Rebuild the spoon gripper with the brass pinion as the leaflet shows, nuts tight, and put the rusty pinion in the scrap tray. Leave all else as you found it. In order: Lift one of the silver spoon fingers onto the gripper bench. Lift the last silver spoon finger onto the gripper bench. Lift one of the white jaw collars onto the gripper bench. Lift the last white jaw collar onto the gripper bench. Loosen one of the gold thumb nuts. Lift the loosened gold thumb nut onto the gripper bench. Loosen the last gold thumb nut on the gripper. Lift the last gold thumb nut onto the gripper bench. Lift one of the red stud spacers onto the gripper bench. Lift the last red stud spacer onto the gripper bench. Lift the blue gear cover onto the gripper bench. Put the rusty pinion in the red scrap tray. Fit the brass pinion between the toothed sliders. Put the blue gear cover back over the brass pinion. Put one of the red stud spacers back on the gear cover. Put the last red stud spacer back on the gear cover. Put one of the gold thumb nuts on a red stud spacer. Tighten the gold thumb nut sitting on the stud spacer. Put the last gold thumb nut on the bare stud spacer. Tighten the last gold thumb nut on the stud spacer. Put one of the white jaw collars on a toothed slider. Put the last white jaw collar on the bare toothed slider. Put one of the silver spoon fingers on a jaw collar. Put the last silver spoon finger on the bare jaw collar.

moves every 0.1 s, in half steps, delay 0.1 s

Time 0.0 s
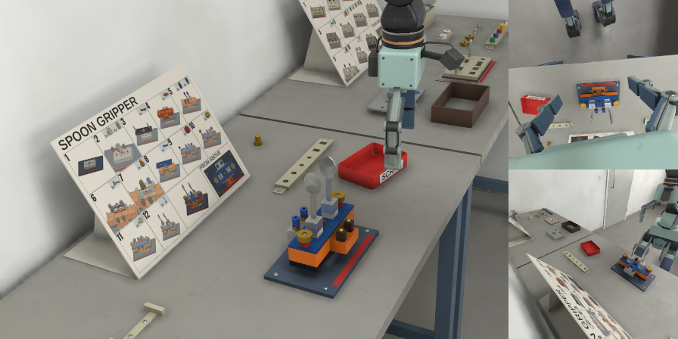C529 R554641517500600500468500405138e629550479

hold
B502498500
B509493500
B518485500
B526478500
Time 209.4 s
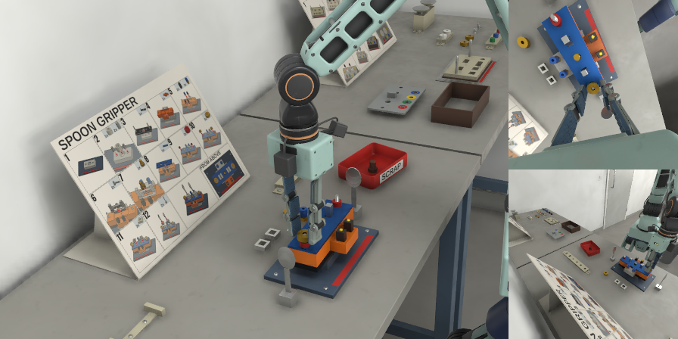C529 R511677515500600500582500443032e582555521

R500500500500396500500
R500500500500396500500
R500500500500396500500
R500500500499396498500
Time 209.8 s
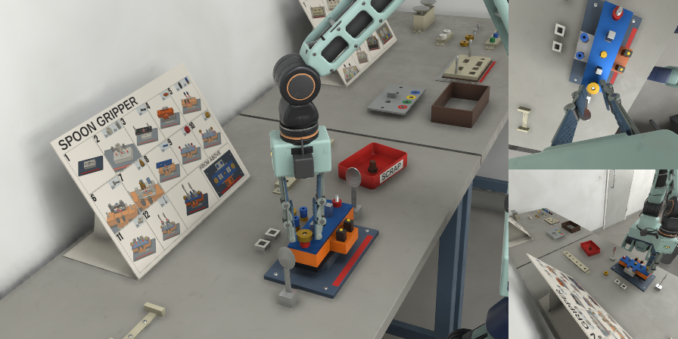C529 R511677515500600500596500527032e582556525

R500500500499396498500
R500500500498396501500
R500500500498396501500
R500500500500420500500
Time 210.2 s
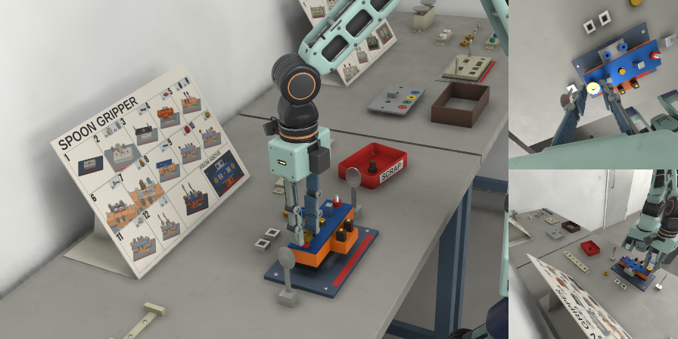C529 R512677515500600500549500587032e582557530

R500500500500462500500
R500500500
hold
hold
R500500500500500500484
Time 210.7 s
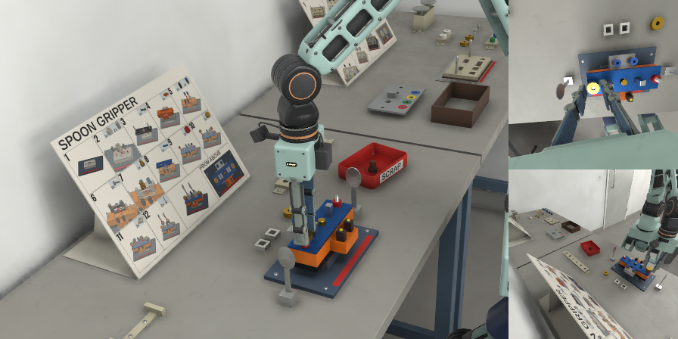C529 R511677515500600500533500594032e582557531

hold
hold
hold
hold
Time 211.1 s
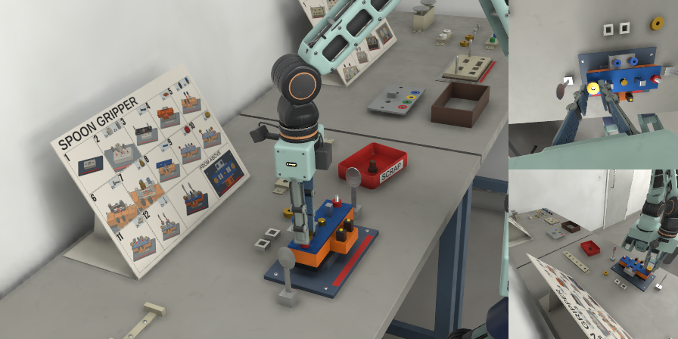C529 R511677515500600500533500594025e582557531

hold
R500500500500524500500
R500500500500566500500
R500500500500594500500
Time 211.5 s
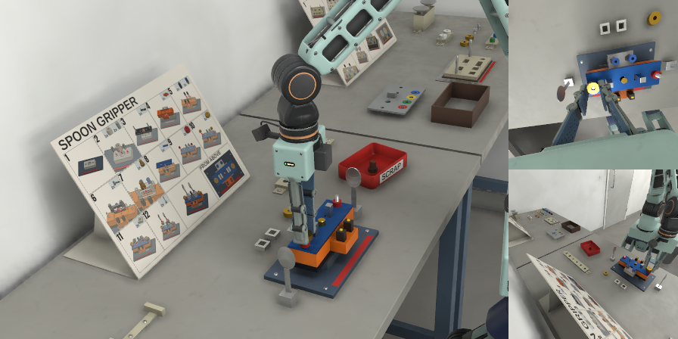C529 R511677515500600500554500584025e582557530

R500500500500604500500
R500500500500606500500
R500500500500606500500
R500500500500606500500
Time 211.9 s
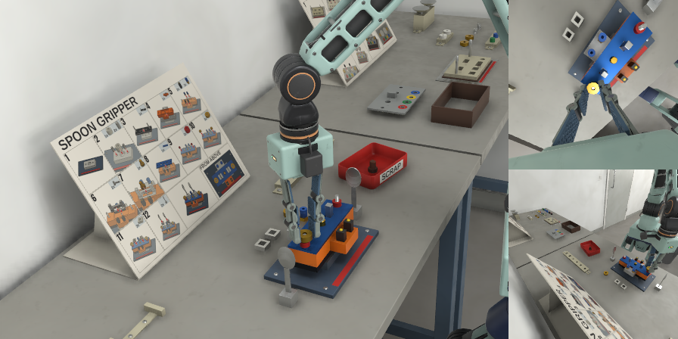C529 R511677515500600500595500531025e582556526

R500500500500606500500
R500500500500606500500
R500500500500606500500
R500500500502604499500
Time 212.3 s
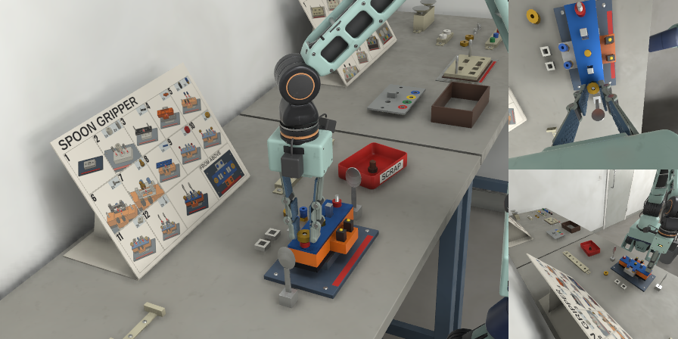C529 R511677515500600500588500453025e582555522

R500500500502604499500
R500500500500608500500
R501500502500606500500
R501500502500604500500
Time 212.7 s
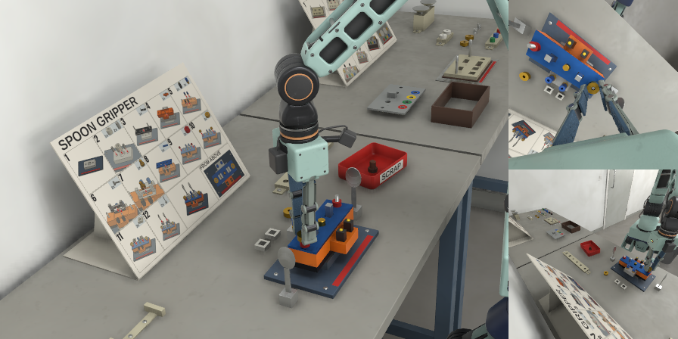C529 R511677515500600500519500402025e582555518

R501500502500604500500
R501500502500608500500
R501500502500606500500
R501500502500606500500
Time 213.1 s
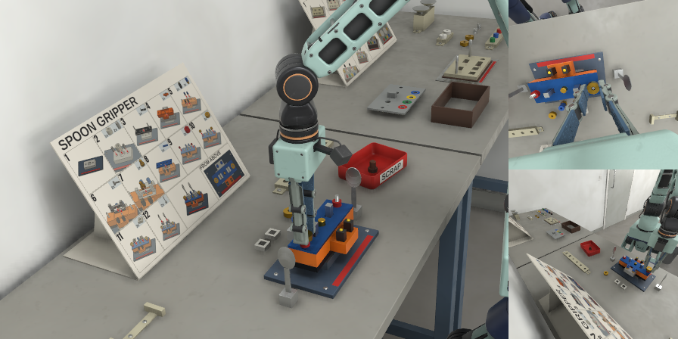C529 R511677515500600500452500412025e582555515

R501500502500606500500
R501500502500600500500
R501500502500582500500
R501500502500570500500
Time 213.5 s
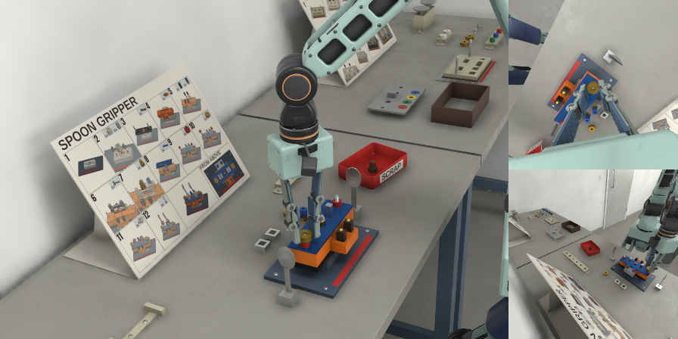C529 R511677515500600500403500474025e582555512

R501500502500568500500
R500500500500554500500
R502500499500528500500
R502500499
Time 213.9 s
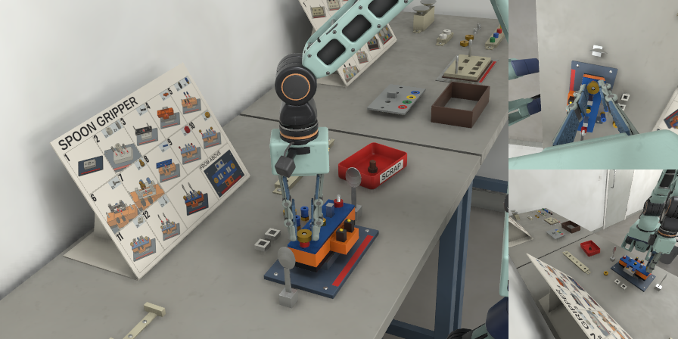C529 R511677515500600500400500509025e582555510

hold
hold
R502500499500502500513
hold
hold
